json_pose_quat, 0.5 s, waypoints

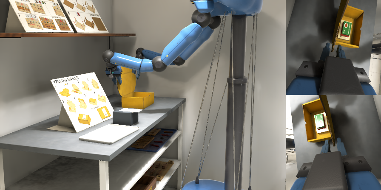R 631 -163 179, -2 61 -79, 100 -3 -5, 26. L 632 167 184, -1 -62 -79, -100 -4 5, 26. Base. Camera -306 2364 492, 32 -93 -16, -94 -33 0
{"right": {"position": [0.631, -0.163, 0.179], "rotation": [0.241, -0.684, -0.654, -0.216], "gripper": 0.026}, "left": {"position": [0.632, 0.167, 0.184], "rotation": [0.242, 0.686, -0.650, 0.219], "gripper": 0.026}, "base": [0.000, 0.000, 0.000]}

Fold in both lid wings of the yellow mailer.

{"right": {"position": [0.631, -0.164, 0.180], "rotation": [0.240, -0.684, -0.654, -0.217], "gripper": 0.000}, "left": {"position": [0.632, 0.163, 0.179], "rotation": [0.241, 0.686, -0.650, 0.220], "gripper": 0.000}}
